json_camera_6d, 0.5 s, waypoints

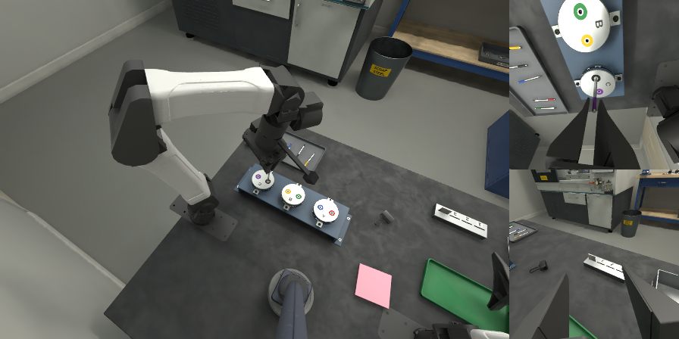R 542 179 489, -5 -65 76, 99 -15 -6, 75. L 38 0 622, -16 36 92, -80 49 -34, 14. Camera 633, 0 -56 -83
{"right": {"position": [0.542, 0.179, 0.489], "rotation": [-0.157, -0.748, -0.645, 0.986, -0.152, -0.064], "gripper": 0.075}, "left": {"position": [0.038, 0.000, 0.622], "rotation": [0.576, 0.790, -0.209, -0.800, 0.494, -0.339], "gripper": 0.014}}

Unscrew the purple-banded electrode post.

{"right": {"position": [0.542, 0.179, 0.489], "rotation": [-0.157, -0.748, -0.645, 0.986, -0.151, -0.065], "gripper": 0.075}, "left": {"position": [0.038, -0.001, 0.622], "rotation": [-0.136, 0.937, -0.321, -0.990, -0.120, 0.070], "gripper": 0.014}}
